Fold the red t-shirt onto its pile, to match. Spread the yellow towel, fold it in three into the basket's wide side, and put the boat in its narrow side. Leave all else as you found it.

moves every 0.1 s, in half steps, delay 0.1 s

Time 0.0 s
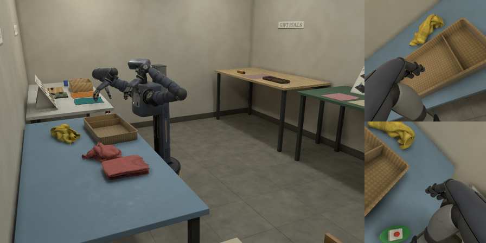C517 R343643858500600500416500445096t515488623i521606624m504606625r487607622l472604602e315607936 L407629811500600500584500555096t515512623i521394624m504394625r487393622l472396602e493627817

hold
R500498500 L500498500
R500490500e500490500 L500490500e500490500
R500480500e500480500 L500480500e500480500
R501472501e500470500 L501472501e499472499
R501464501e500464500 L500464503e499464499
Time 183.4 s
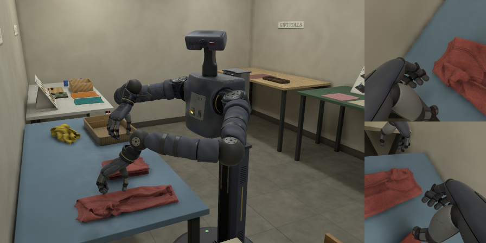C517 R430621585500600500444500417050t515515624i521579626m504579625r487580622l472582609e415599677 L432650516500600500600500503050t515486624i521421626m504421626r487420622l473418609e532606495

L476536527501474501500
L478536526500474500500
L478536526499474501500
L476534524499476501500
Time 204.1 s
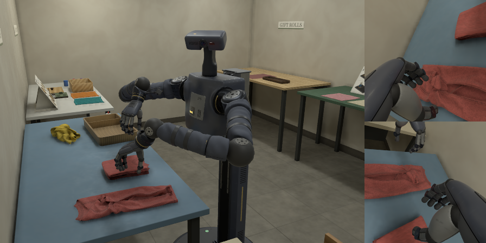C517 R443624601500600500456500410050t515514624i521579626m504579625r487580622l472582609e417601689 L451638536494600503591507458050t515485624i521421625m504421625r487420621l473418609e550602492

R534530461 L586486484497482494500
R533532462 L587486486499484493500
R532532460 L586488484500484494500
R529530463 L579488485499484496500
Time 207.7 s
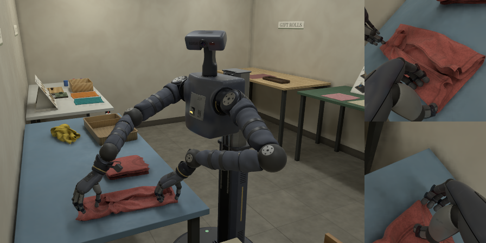C517 R406675522498600499425498433040t515519624i521574625m504574625r487575622l472577609e437612618 L481678548499600510600501492042t515482624i521425626m504425625r488424621l473422609e571612496

R501518499 L501514501501500501500
R500514500
R499514501
Lt500500501
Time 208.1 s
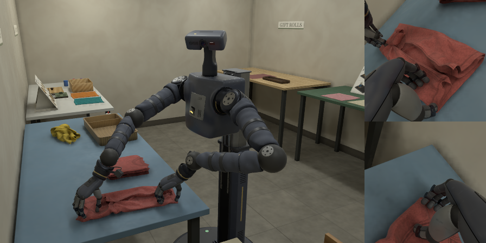C517 R406679522498600499425498433040t515519624i521574625m504574625r487575622l472577609e439613617 L481680548498599510600502492042t515482624i521425626m504425625r488424621l473422609e571613497

R500504500 Li500499499
Lm500499501
hold
Lt500496500i500504500m500503501r500504500l500505500
Lt500495500m500505500r500505500l500506500
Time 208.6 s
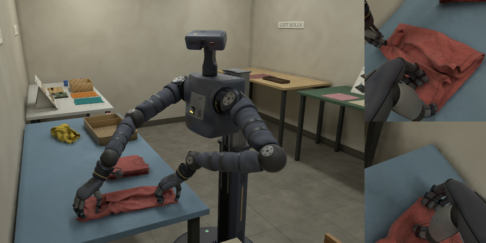C517 R406679522498600499425498433040t515519624i521574625m504574625r487575622l472577609e439613617 L481680548499599510600502492041t515481625i521425625m504425625r488425621l473423609e571613497

Rt501500501 Lm500505500
Lt500495500i500504500m500505500r500505500l500505500
Lt500494500i500504500m500505500r500505500l500505500
Li500504500m500505500l500505500
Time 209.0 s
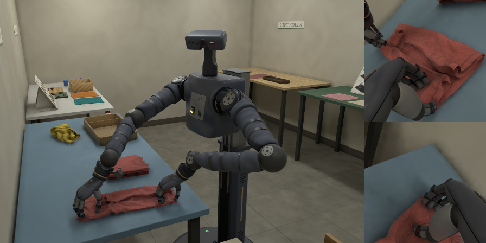C517 R406679522498600499425498433040t515520625i521574625m504574625r487575622l472577609e439613617 L482680549499599510600502492032t515477625i521430625m504431625r488431621l473430609e571613497

Lt500494499i500504500m500505500r500505500l500505500
Lt500494499i500504500m500505500r500504500l500505500
Lt500494499i500504500m500505500r500505500l500505500
Lt500496500i500504500m500505500r500505500l500505500
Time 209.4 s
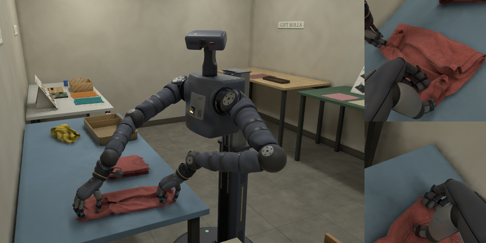C517 R406679522498600499425498433040t515519625i521574625m504574625r487575622l472577609e439613617 L481680549499599510600502492021t515472624i521435625m504437625r488436621l472436609e571613497

Rt501500499 Lt500497500i500504500m500504500r500505500l500505500
Lt500497500i500504500m500504500r500505500l500505500
Lt499496500i500504500m500504500r500505500l500505500
Rt500499500 Lt499495500i500505500m500504500r500505500l500505500
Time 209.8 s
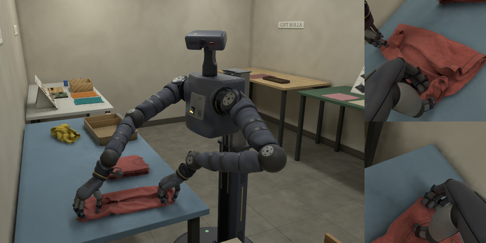C517 R406679522498600499425498433040t515519624i521574625m504574625r487575622l472577609e439613617 L481680549498599510600502492015t516470624i521439625m504441625r488442622l472442609e571613497

Lt499495500i500505500m500504500r500505500l500505500
Lt500494500i500505500m500505500r500505500l500505500
Lt500493500i500506500r500505500l500505500
L500508497t500498499i500506500m500505500r500505500l500504500
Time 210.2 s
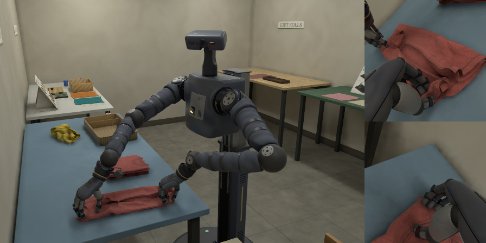C517 R406679522498600499425498433040t515519624i521574625m504574625r487575622l472577609e439613617 L481680549498599510600502492008t515467625i521444626m504445625r487448622l472448609e571613497

Li500507499m500505500r500505500
Li500508498m500506500
Rt500500501 Lt500489498m500502499
Lt501474491i499512495m501504497
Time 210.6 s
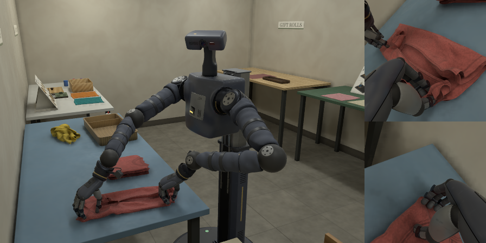C517 R406679522498600499425498433040t515519624i521574625m504574625r487575622l472577609e439613617 L481680549498599510600503492005t516469625i521449626m504449626r487453622l472451609e571613497

Lt504461483i498518491m501507495
Lt504458478i497521489m501510494
Rt501500500 Lt504460479i497522489
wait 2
Lt504460479m501511495
hold
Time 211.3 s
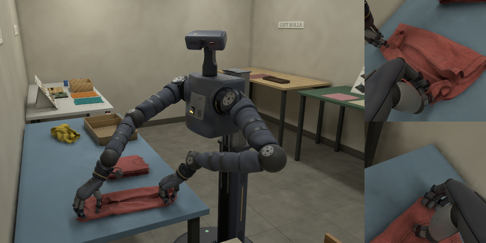C517 R406679522498600499425498433040t515519625i521574625m504574625r487575622l472577609e439613617 L481680548498599510600503492001t516464624i522448626m504447625r487453622l472451609e571613497

Li497524489
L503506500
Rt501499500 L507502502i497524488m499512494
L511500503
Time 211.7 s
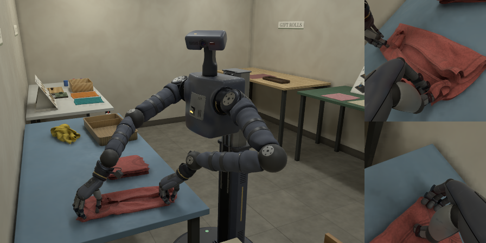C517 R406679522498600499425498433040t515519625i521574625m504574625r487575622l472577609e439613617 L482679549498599510600502492001t517464625i521449626m505447625r487453622l472451609e571612497

L513498505
L510496502
hold
Li497525488
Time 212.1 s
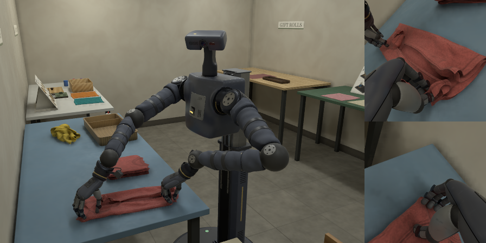C517 R406679522498600499425498433040t515519625i521574625m504574625r487575622l472577609e439613617 L484679549499599510600502492001t516463624i521447626m503448625r487453622l472451609e573611497

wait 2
Lm502512494
R500502500m500501500 Lt504460479
R503482503
R504456507i500501500r500501500l501501500
R502442511
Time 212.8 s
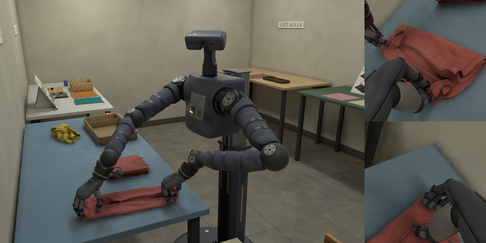C517 R406677523498600499425498433041t516519625i521574625m504575625r487575622l472577609e436611619 L484679549499599510600502492001t516463625i521447626m504447626r487453622l472451609e573611497

R505440514t499500500 L501500501
R517450536497498497500
R529460565496494496500
R531464582496490496500
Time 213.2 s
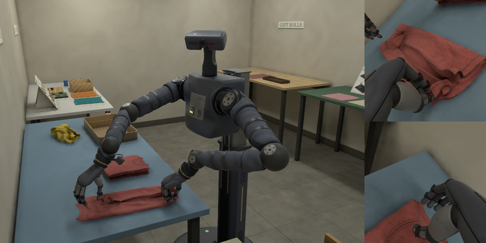C517 R409665529499600497426498433042t515519625i521575625m504575625r487576622l473578609e426606630 L484679549499599510600502492001t516463625i521447626m504447626r487453622l472451609e573611497

R534466585497490494500
R536468584496490493500e465498589
R536466581496490493500
R536466581497490494500
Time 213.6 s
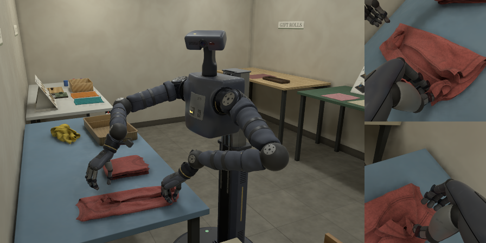C517 R416657547503600494431497428042t515519625i521575625m504575625r487576622l473578609e418605651 L484679549499599510600502492001t516463625i521447626m504447626r487453622l472451609e573611497

R537468580497490494500
R551486565497492494500
R569504546
R579514534501496499500
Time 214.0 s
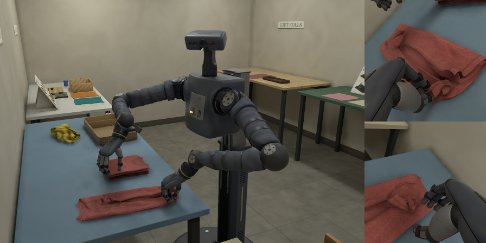C517 R427652562506599491436498424042t515519625i521575625m504575625r487576622l473578609e416604664 L484679549499599510600502492001t516463625i521447626m504447626r487453622l472451609e573611497

R579514534
R578514535500498500500
R579514536500498500500
R580514535500496500500
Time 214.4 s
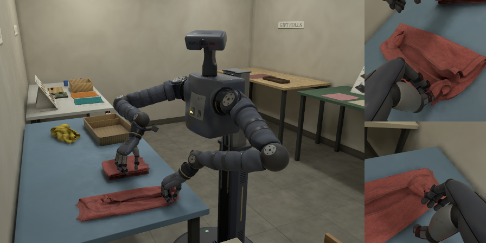C517 R444655570506599492437497423042t515519625i521575625m504575625r487576622l473578609e417608664 L484679549499599510600502492001t516463625i521447626m504447626r487453622l472451609e573611497

R579514534
R579514534501498499500
R575514532501498499500
R547508522
